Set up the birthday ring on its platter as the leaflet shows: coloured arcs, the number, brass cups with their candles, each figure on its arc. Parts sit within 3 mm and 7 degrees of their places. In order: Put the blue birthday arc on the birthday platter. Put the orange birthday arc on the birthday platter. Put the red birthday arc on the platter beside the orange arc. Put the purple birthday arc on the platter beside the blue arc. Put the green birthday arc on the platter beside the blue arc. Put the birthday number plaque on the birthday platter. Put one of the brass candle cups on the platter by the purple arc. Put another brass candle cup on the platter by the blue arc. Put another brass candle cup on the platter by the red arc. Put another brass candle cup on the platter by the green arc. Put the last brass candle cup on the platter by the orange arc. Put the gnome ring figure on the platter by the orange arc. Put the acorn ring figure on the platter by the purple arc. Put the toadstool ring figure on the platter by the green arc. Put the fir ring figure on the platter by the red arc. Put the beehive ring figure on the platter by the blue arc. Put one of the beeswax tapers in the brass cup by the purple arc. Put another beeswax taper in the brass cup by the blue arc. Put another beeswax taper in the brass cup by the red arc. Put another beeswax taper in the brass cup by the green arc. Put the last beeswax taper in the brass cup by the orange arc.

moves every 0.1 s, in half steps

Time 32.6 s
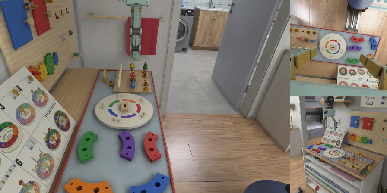C532 R496560423500600500504500400176e587404398

hold
B504500500
B515500500
B529500500
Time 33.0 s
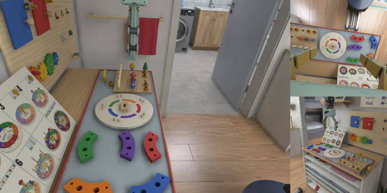C532 R492560423499600500504500400176e585404398

B543500500
B552500500
B556500500
B555500500
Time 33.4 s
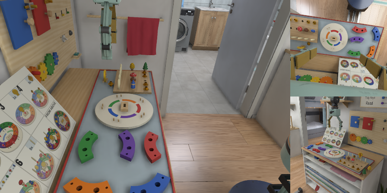C532 R470560422500600500504500400176e565404397

B550501500
B542501500
B529500500
B514499500
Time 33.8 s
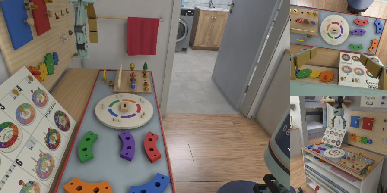C532 R454560421501600500504500400176e546405396

hold
hold
hold
hold
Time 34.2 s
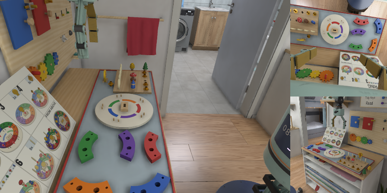C532 R455560421500600500504500400176e546405396

hold
R505500494
R511500484500498500460
R524500465500494500460
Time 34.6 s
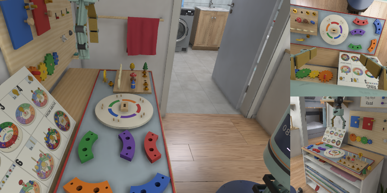C532 R456560418500600500506500400174e546404395

R535502447500490500460
R550504426500488500460
R561510410500486500460
R569530402499484498460
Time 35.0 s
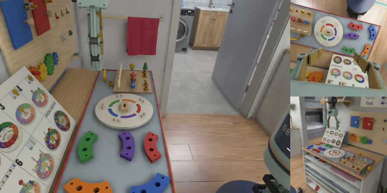C532 R467562402499600501515501401131e551397387

R570548399499484498460
R570566399498484497460
R570572399498482497460
R570574399499482498466
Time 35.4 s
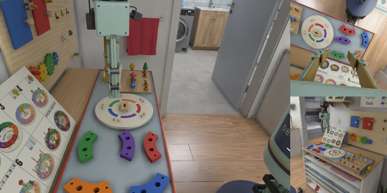C532 R482576381499600501527501404074e552395375

R570574399499484498500
R570574399496484498500
R568576400496484498500
R571576398496484498500
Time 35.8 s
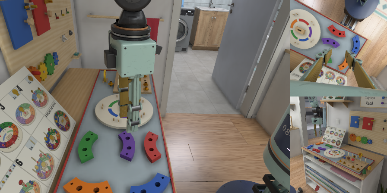C532 R497592359499600501539502408062e547399362

R570576399496484498500
R567576406496484498500
R560576413496486498500
R549576432498488497500
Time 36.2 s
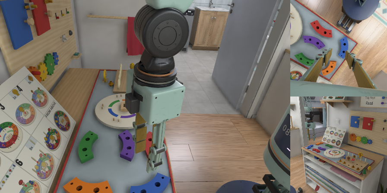C532 R510608339499600501549501413062e540408346

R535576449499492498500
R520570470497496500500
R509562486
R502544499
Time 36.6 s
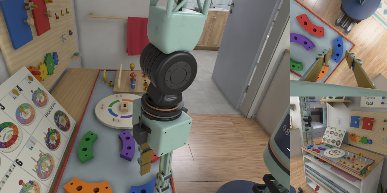C532 R514622334500600500551500414062e531420337

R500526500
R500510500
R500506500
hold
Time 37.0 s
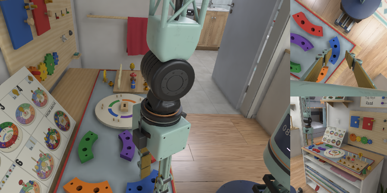C532 R514625334500600500551500414062e529423337

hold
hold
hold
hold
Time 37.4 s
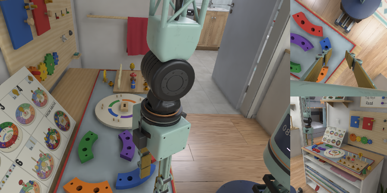C532 R514625334500600500551500414062e529423337

R495490506
R488482514500498500500
R474484529
R460494540500498500500
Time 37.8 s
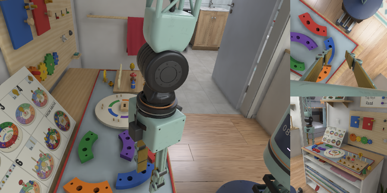C532 R510622338500600500552500415062e529421340

R458504544
R464508539500498500500
R478512524
R488512511
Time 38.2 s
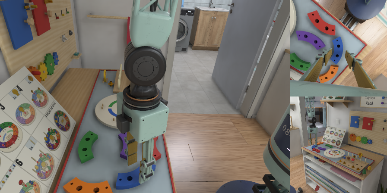C532 R504624345501600499553499415062e526423348

R497508502
hold
R500500500
hold
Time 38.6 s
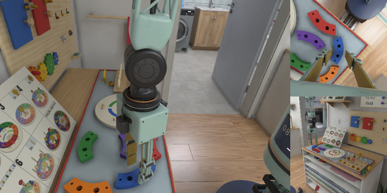C532 R503625345500600500553500415062e526424348

hold
hold
hold
R500508500500498500500
R500516500
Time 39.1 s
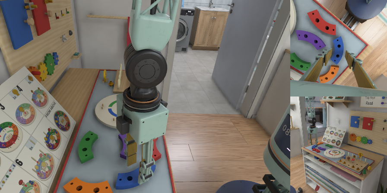C532 R504625345500600500553500416062e525425348

R500526500
R500530500
R500526500
R500516500500500500478
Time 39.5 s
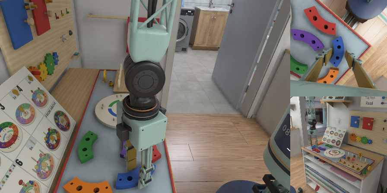C532 R504631345500600500554500416062e522430347

R500506500
hold
hold
hold
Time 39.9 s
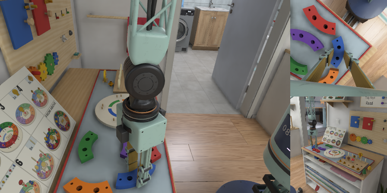C532 R504632345500600500554500416045e521431347

hold
R500500500500500500490
hold
R500498500
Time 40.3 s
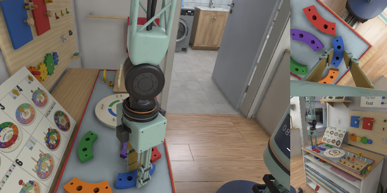C532 R504632345500600500554500416044e521431347

R500490500
R501476502
R498456507500504500500
R490442517500510500500
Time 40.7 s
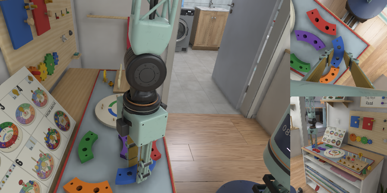C532 R503625346499600500552500415044e524426348

R481448539500520500500
R471466559499532498500
R459486580499544498500
R449494595502554499500
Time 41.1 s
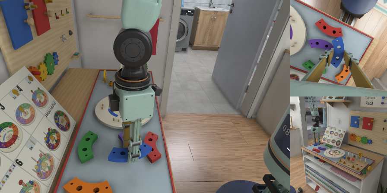C532 R496619359501600499528499404044e528420359

R447500606503558500500
R446500609503560500500
R445500610504560502500
R445502610504560502500
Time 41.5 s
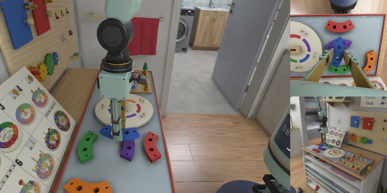C532 R484619382501600498484499401044e526423377

R446502609504560502500
R445500608504560502500
R445500608504558502500
R447502604504556502500
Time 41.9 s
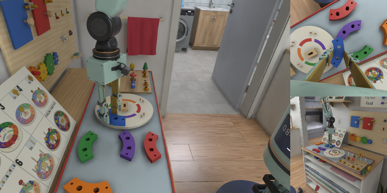C532 R473619405502600498443500418044e524428393

R453502592504550502500
R463502575505540504500
R475506551505528504500
R484510529504516502500
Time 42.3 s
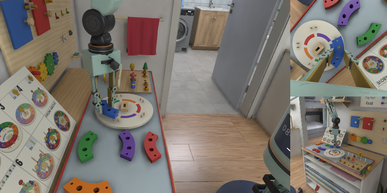C532 R466620419501600499423500436044e524433403

R494512512504508502500
R497512502
R499508498
hold
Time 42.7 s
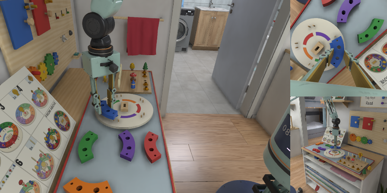C532 R465622420500600500422500438044e523435403

R502502499
hold
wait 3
R498504501
R500506503
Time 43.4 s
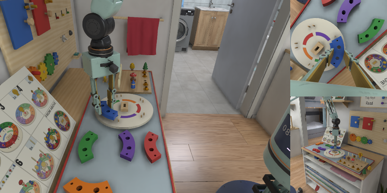C532 R465622420500600500422500438044e522435403

R501510502
R500510500
R499512498
R500510500
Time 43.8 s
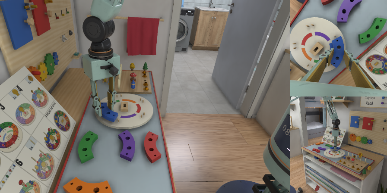C532 R465625420500600500422500438044e521437404

R500510500
R500510500
R500510500
R500510500
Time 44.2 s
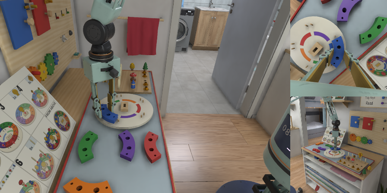C532 R466627420500600500422500438044e520439404

hold
hold
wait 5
R500502500500500500513
hold
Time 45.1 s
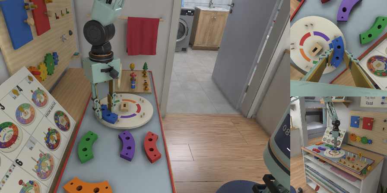C532 R465627420500600500422500437044e520439404

hold
hold
hold
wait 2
R500496500
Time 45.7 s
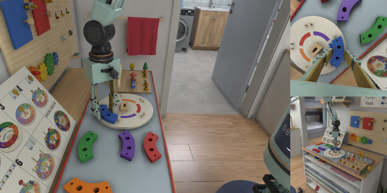C532 R465628420500600500422500438057e520440404

R500490500
R502480499
R501474494500498500504
R501476484500496500500
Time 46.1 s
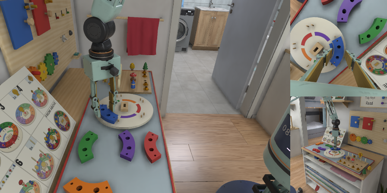C532 R466624419500600500422500437057e522437403

R502484466500490500500
R504494438499480498500
R506498411499472498500
R507500388500466500500
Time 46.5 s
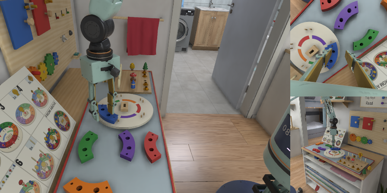C532 R466622407500600500431500427061e521434395

R510500376500462500500
R509500371500460500500
R511500370499460498500
R508500370499462498500
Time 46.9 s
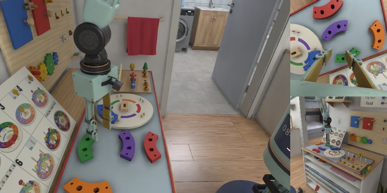C532 R468622380499600501455501411061e520431375

R509500371497462500500
R508502370496460498500
R509500374496460498500
R507500375497462500500
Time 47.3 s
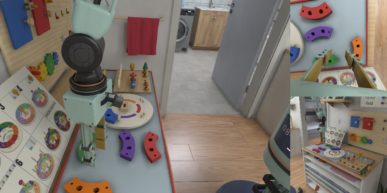C532 R470622353500600501483501402061e521431355

R508502390497466500500
R506506411497472500500
R504510438496482498500
R502512466494490499500
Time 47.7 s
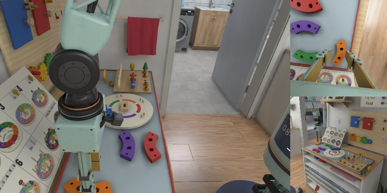C532 R472623333500600502503502400061e522432341

R500512487
R500508497
R500504500
R500502503500500500500
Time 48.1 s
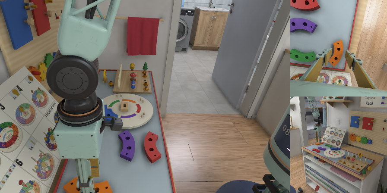C532 R472625331500600500505500400061e521433340

hold
hold
R500500500
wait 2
R500508500
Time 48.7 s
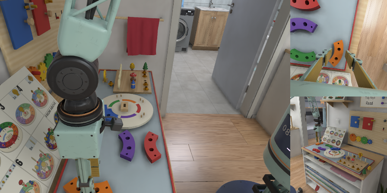C532 R472625331500600500505500400061e521433340

R500516500
R500526500
R500530500
R500526500
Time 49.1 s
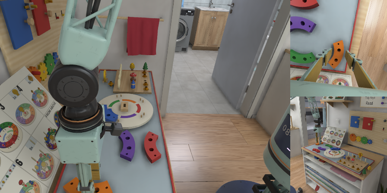C532 R472630331500600500505500400061e518437340

R500516500498500501478
hold
R500502500
hold
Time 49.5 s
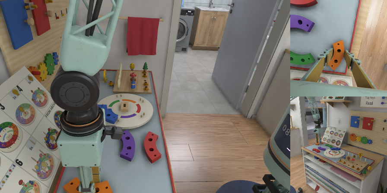C532 R472632331500600500505500400046e518439340

hold
hold
R500500500500500500490
hold
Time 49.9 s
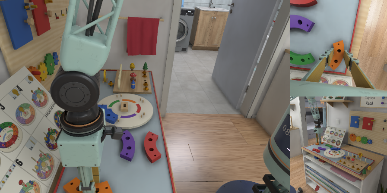C532 R472632331500600500505500400044e518439340

R500498500
R500490500
R500476503
R502454509500506500500
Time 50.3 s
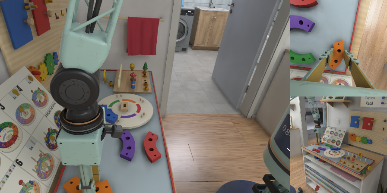C532 R472630331500600500505500400044e519437340

R503440518500514500500
R506448538500528497500
R506468558500542497500
R509488580500558497500
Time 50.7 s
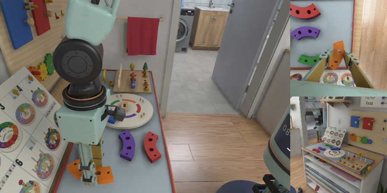C532 R473620339500600500485500401044e523428346

R513496595500568500500
R513500602500572500500
R514500604502574499500
R516500605503576498500
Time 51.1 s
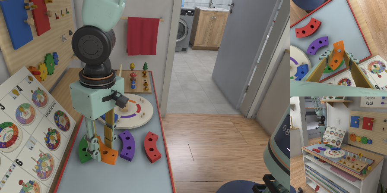C532 R476619360500600499437499422044e523426362

R514500607503576498500
R514500607503576500500
R516500605503576500500
R516500605504576499500
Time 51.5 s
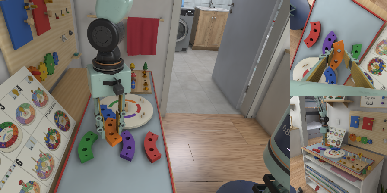C532 R479619382499600499405499469044e524426379

R513500605503576498500
R513500605503576498500
R514500607502576499500
R516498605503576500500
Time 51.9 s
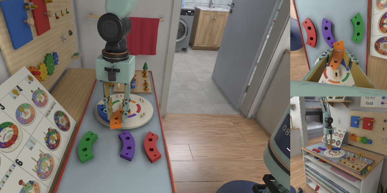C532 R482619405500600498403501525044e527426396

R516500605504576499500
R514500604504574499500
R513500605504576499500
R513500605503576500500
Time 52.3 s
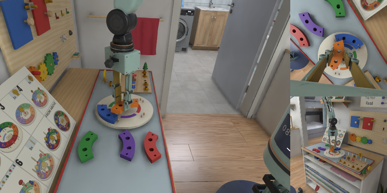C532 R485619427500600499432501573044e531427411

R514500607503576500500
R513500605502576499500
R515500601503574498500
R512500590504564499500
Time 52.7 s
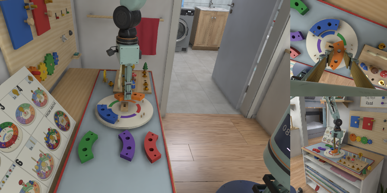C532 R488619449501600498482502598044e535429426

R509502573504552499500
R505504551504538499500
R504510532503524500500
R501510514
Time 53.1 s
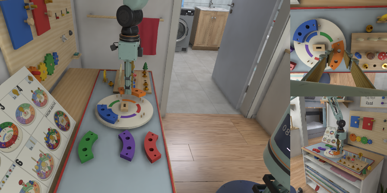C532 R489620461500600499512501599044e538432434

R500510503503502500500
R500508497
hold
R500502500
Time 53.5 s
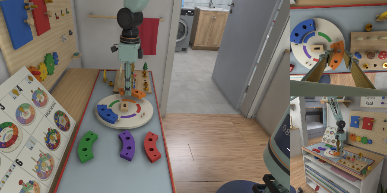C532 R489622462500600500513500599044e537433434

hold
hold
hold
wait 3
R497504500
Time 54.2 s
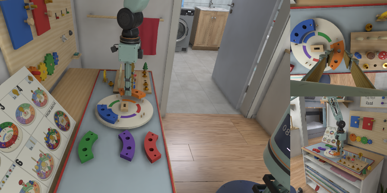C532 R489622462500600500513500599044e537433434

R497508500
R500510500500498500500
R500510500
R500510500
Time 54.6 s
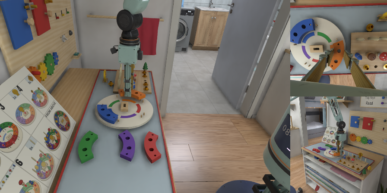C532 R489624462500600500512500599044e536435434

R500512500
R500512500
R500512500
R500510500
